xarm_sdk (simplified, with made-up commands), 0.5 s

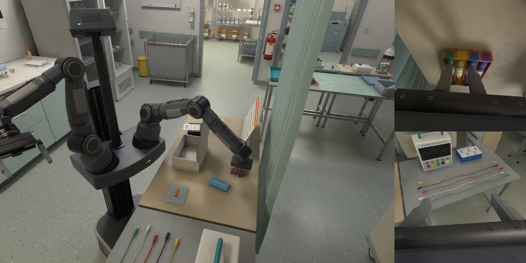R 235 -447 1227, 85 3 -53, 11 -99 12, 110. L 567 412 861, -20 43 -88, -91 -42 0, 27. Base. Camera 1036 -528 1771, -55 64 -55, 75 66 3
right.set_servo_cartesian([234.9, -446.8, 1227.2, 166.9, -57.0, 17.2])
right.set_gripper_position(850)
left.set_servo_cartesian([567.2, 411.6, 860.5, -179.9, 28.3, -65.3])
left.set_gripper_position(209)
base.move(0.0, 0.0, 0.0)

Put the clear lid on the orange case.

right.set_servo_cartesian([234.8, -446.6, 1227.3, 166.9, -57.0, 17.2])
left.set_servo_cartesian([569.3, 400.4, 890.8, -180.4, 28.9, -71.2])
left.set_gripper_position(518)
